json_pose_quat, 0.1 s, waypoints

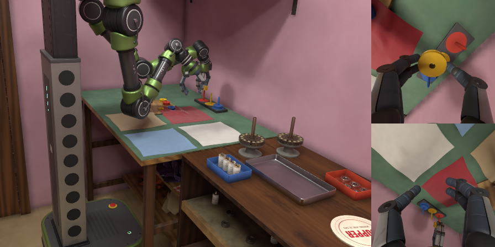R 485 -115 982, 20 2 -98, -77 62 -15, 49, tips 0 -34 145, 12 33 146, -12 33 146. L 710 145 925, -1 0 -100, 87 50 -1, 48, tips 0 32 145, 12 -33 146, -12 -32 146. Base. Camera -405 -1582 1445, 47 81 -35, 87 -48 6
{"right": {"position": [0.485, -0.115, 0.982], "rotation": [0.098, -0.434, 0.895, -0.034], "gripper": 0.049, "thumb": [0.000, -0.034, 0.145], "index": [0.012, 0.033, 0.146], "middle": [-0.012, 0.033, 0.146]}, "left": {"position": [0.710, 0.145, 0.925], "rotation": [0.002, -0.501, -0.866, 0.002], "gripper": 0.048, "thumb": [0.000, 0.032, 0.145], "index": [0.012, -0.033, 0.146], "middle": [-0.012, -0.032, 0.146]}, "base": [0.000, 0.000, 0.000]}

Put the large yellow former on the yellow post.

{"right": {"position": [0.485, -0.114, 0.983], "rotation": [0.101, -0.429, 0.897, -0.034], "index": [0.012, 0.033, 0.147], "middle": [-0.012, 0.033, 0.147]}, "left": {"position": [0.755, 0.131, 0.922], "rotation": [-0.002, -0.499, -0.866, 0.001], "gripper": 0.033, "thumb": [0.000, 0.020, 0.142], "index": [0.012, -0.022, 0.144], "middle": [-0.012, -0.022, 0.145]}}
